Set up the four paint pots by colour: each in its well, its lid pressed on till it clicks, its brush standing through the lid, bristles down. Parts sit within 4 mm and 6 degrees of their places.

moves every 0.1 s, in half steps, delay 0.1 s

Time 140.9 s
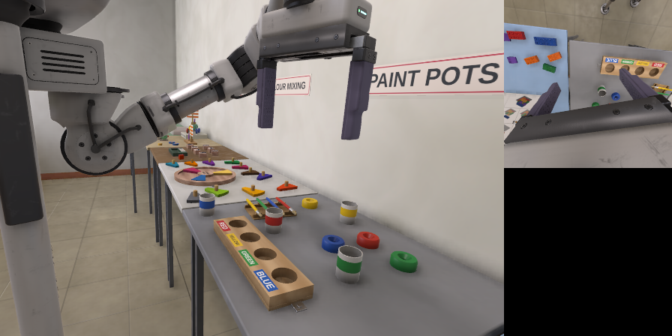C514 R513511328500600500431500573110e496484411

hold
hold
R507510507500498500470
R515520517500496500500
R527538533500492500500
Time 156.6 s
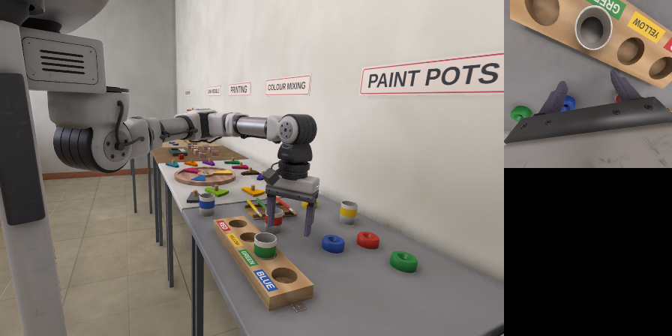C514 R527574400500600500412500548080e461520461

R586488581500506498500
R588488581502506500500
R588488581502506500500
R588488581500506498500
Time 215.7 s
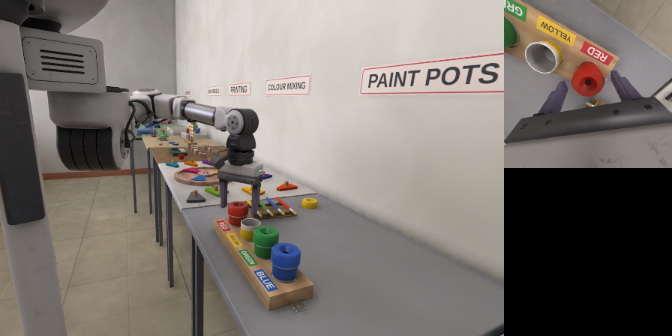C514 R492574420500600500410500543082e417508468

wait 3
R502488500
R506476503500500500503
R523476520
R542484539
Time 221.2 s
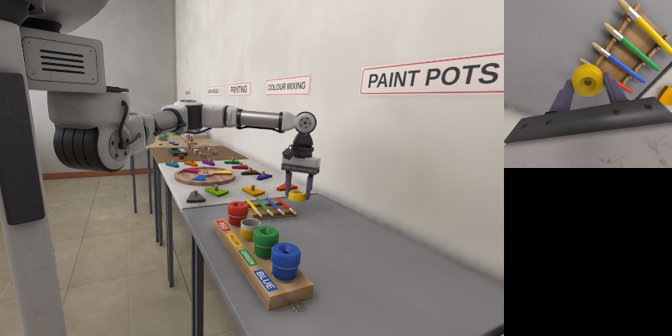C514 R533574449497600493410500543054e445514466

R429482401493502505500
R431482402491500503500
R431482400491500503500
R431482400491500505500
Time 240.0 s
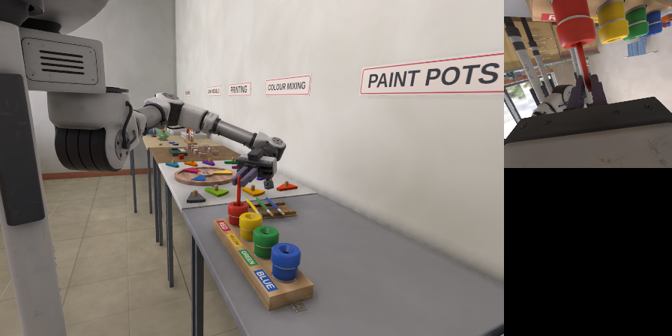C514 R491555418455526414588499453028e431512468

hold
hold
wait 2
R505492509
R511482520500498500500
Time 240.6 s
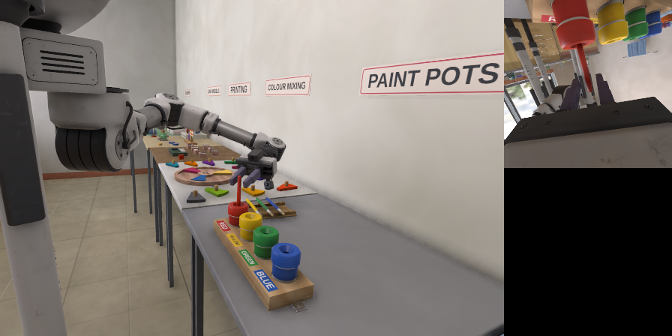C514 R491555418455526414588499453029e432511468

R519476533501492496500
R522478540502486490500
R516490537504494476500e488492500
R510502528504506466500e492498501
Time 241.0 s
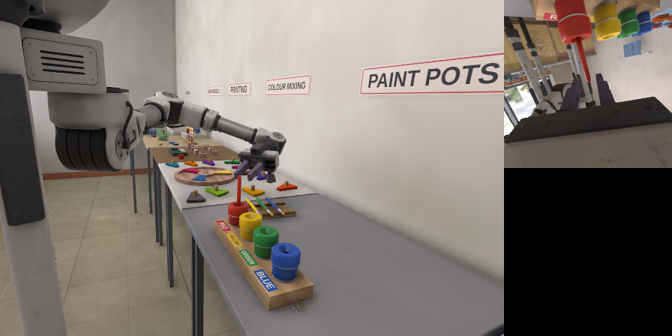C514 R494550425462528412591495459029e430510468

R505512521504514462500
R503516521504516462500
R503516521506516464500
R503514519506518464500
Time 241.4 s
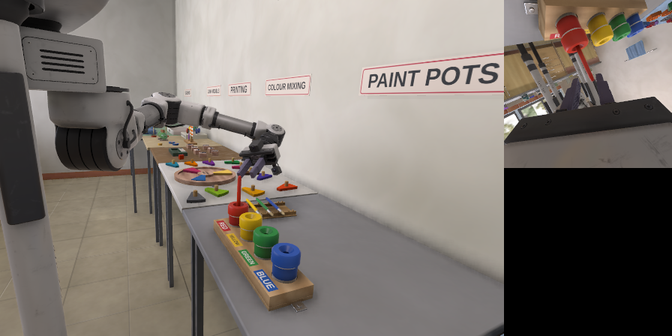C514 R495553429463541417583474450029e429512469

R501514518506520464500
R501514518506522466500
R501514520507524469500
R503514519507524469500
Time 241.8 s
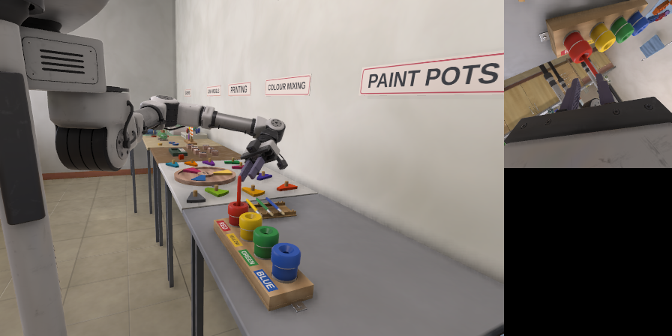C514 R496555433463553424567458438029e429514469

R503514519507526469500e502492498
R501514520507528471500e503478496
R501514520507528473500e503468494
R501514520506530475500e505462493
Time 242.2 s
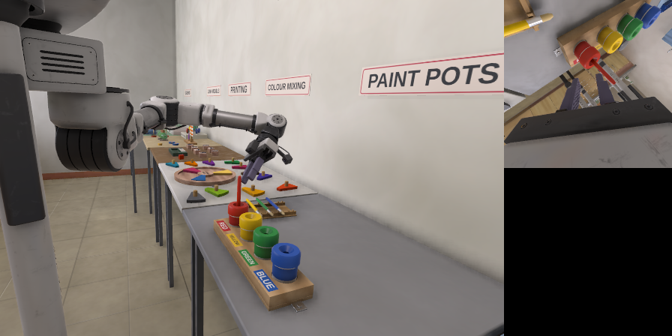C514 R496558437462565434544450426029e429511469

R501514520506530475500e505474495
R501512520506532475500e505486497
R501514520506532477500e502492498
R503514521506534479500e507480495
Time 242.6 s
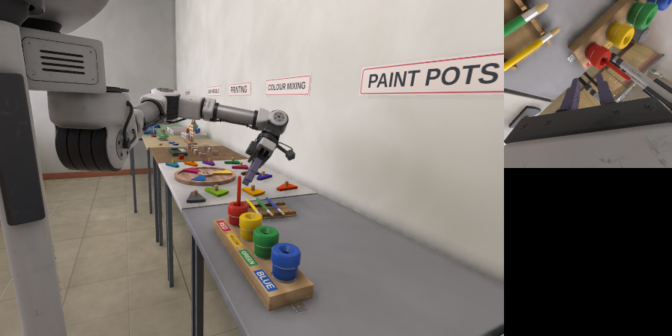C514 R496561441461574445518447417029e430507468

R503512521505534481500e507480495
R502512523503536480500e505490497
R502514523503536482500
R502514523503536482500
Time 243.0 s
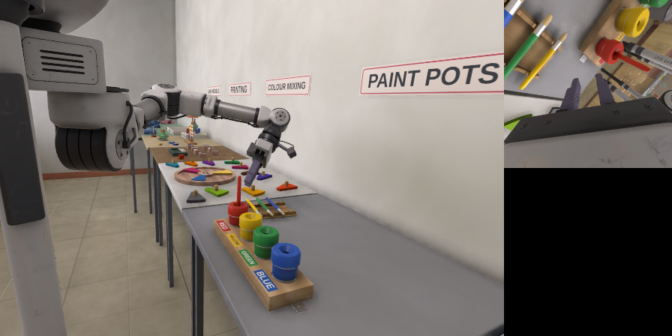C514 R497564446460581457490449414029e431505467

R502514523503536482500e500500500
R502514523501536482500e499482496
R502514523501534480500e492482497
R504514523500534478500e482498501
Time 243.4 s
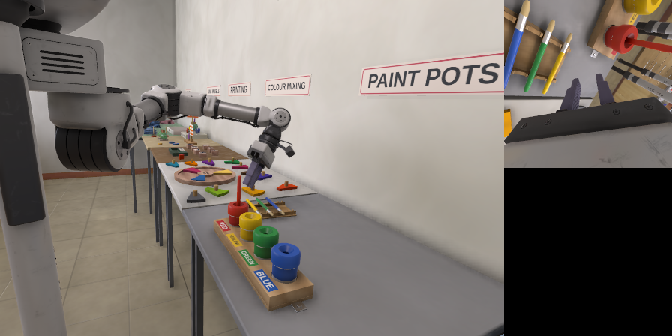C514 R497566450461586468463453420029e431503467

R504514523498532473500e477510504
R507514521497530471500e469514505
R507514519499528471500e465520506
R507514517499526471500e463524506
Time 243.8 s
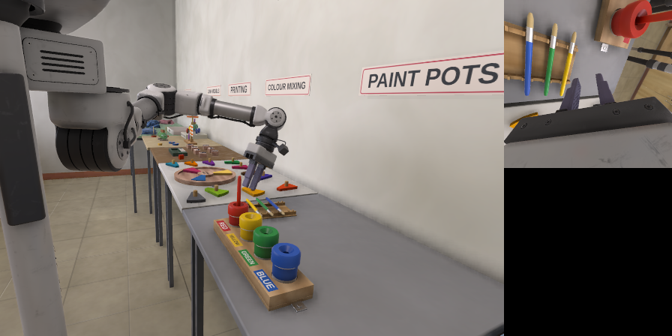C514 R498569455471592474439462431029e425506468

R507514517497526471500e461526506
R507514519497526471500e463524504
R507516517497528469500
R508516515499528469500
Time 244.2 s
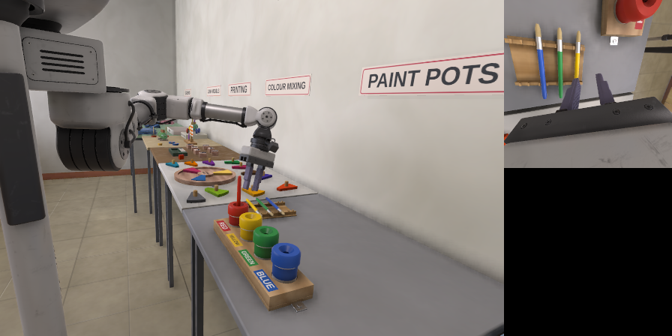C514 R500572458486596477420475445029e417511469

R508516515499528469500
R508514513497526471500
R506516513496524473500
R506516511498522475500
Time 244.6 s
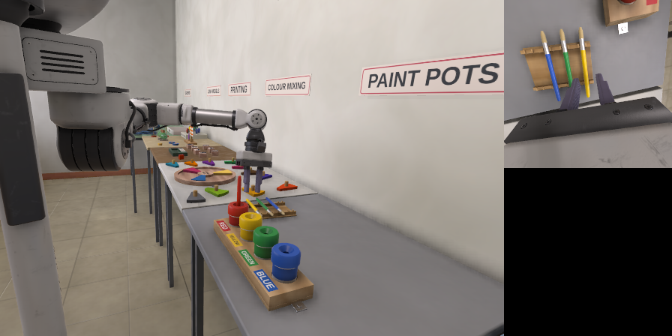C514 R501575461501597476408492462029e410518469

R505518509499514484500
R501520506
R501516504500500500500
hold
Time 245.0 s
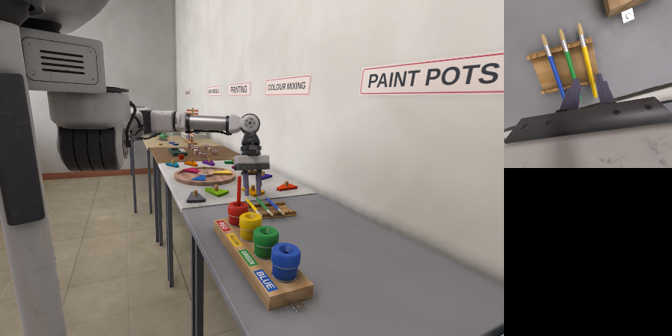C514 R502579463508596475405501470029e407522469

R500500500
hold
hold
R497502508
R491504519
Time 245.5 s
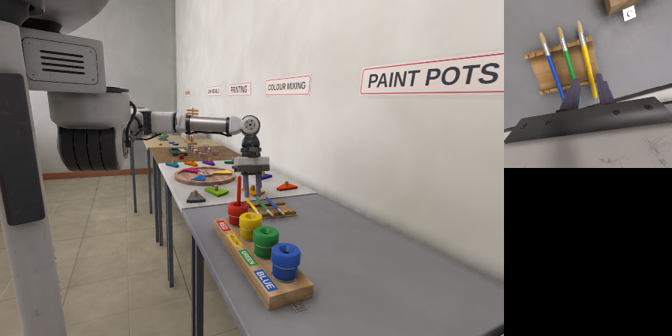C514 R502579463508597475405500470029e407522469

R484508534
R479514539500498500500
R483526532
R491536517
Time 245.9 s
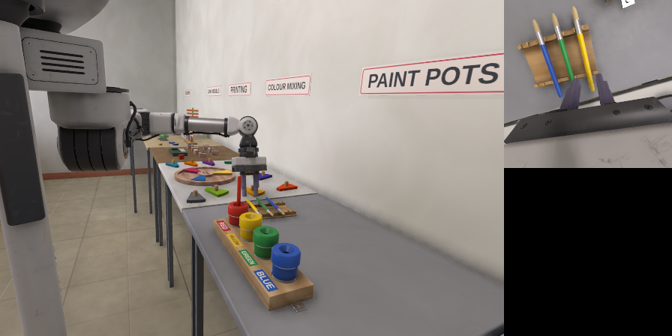C514 R498581469508597475405500469029e405524468

R497534504
R501526496
R501514496
hold
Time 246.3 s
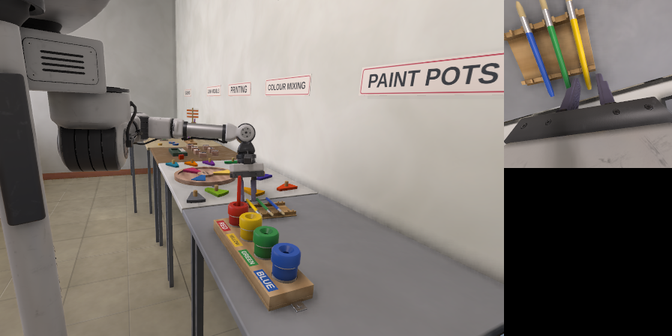C514 R498587470508597475405500469029e405526468

hold
R500500500500500500479
hold
hold
hold
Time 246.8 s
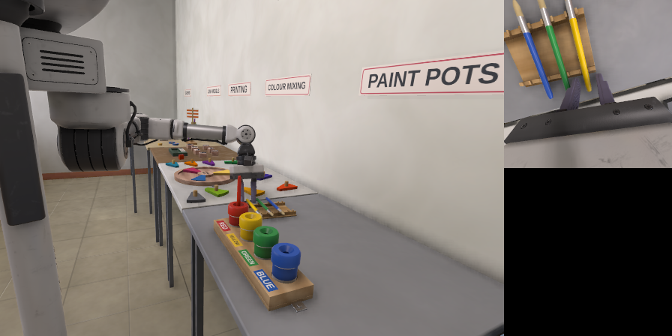C514 R498588470508597475405500469021e405526468

hold
hold
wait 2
R500486500500500500497
R500470500500498502500
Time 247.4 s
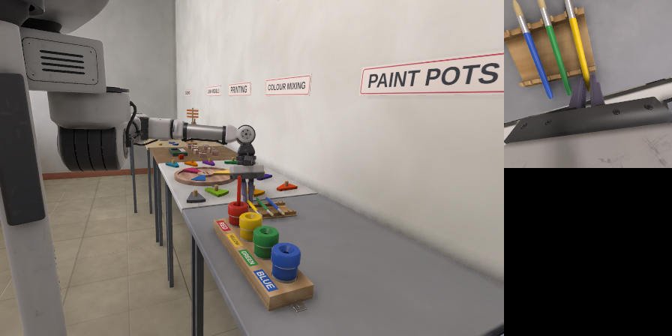C514 R498587470508597475405500469009e405526468

R498456500501492508500
R496452499501486516500
R496450501502478525500
R496450501501474529500
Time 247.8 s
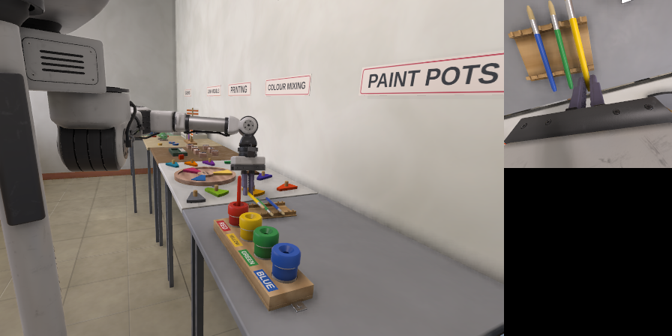C514 R497578470501597477409491460008e408518469

R494448501503472531500
R494448499503472531500
R494448497503472531500
R495450493501472531500
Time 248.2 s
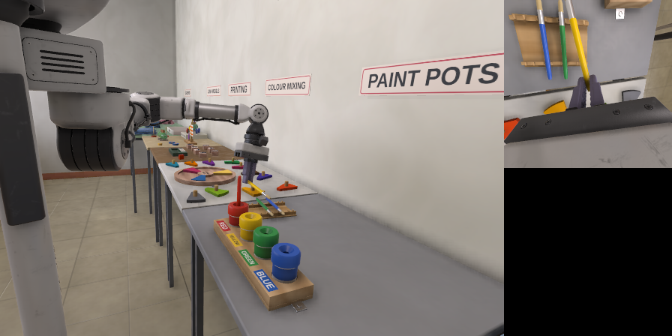C514 R496567470485596477422474443008e416508468

R496450485501472529500
R498450475502470527500
R499454467502466523500
R498458461501464520500
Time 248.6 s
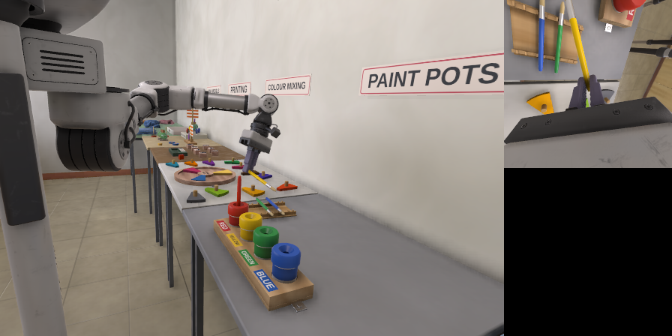C514 R496557466473592473442462428008e423500466

R501464456499464516500
R502468452497462516500
R504472450495462515500
R504476450493462515500
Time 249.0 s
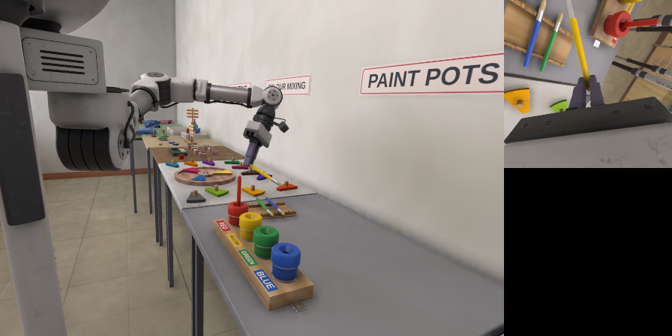C514 R496551456470589465467456416008e424495465

R504480450491464517500
R502480450491464519500
R502482452491466521500
R502482452492468523500
